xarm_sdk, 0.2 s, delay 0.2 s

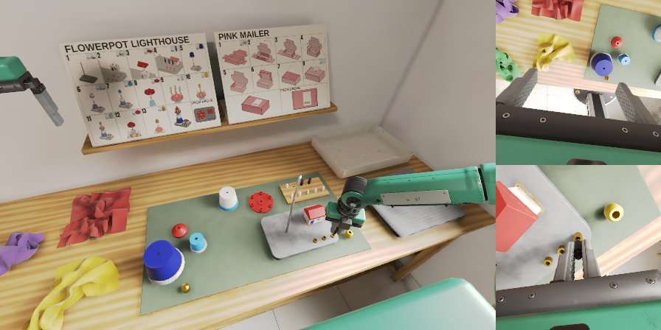R 439 -426 856, 0 0 -100, -50 -86 0, 11. L 626 327 1306, 0 0 -100, 0 -100 0, 110. Base. Head -15 44. Camera 135 -22 1557, 70 -18 -69, -26 -97 0
right.set_servo_cartesian([438.8, -425.8, 856.3, 179.8, 0.0, -30.2])
right.set_gripper_position(84)
left.set_servo_cartesian([626.1, 327.5, 1306.2, -180.0, 0.1, 0.0])
left.set_gripper_position(850)
base.move(0.0, 0.0, 0.0)
head.move(-14.8, 43.7)

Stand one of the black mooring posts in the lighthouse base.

right.set_servo_cartesian([439.0, -426.0, 852.4, 179.8, -0.1, -30.2])
right.set_gripper_position(1)
left.set_servo_cartesian([626.1, 327.4, 1306.3, -180.0, 0.1, 0.0])
